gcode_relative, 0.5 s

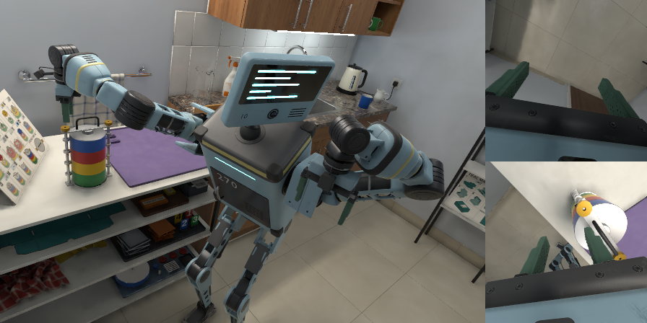R 407 -566 330, 0 0 -100, -66 -75 0, 56. L 304 341 426, 0 0 -100, 0 100 0, 110. Base. Camera 1034 492 921, -76 -41 -50, -56 80 20

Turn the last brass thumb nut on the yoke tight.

T1 G91 G1 X12.9 Y48.6 Z5.5 A0.0 B-0.2 C0.5 S59.9
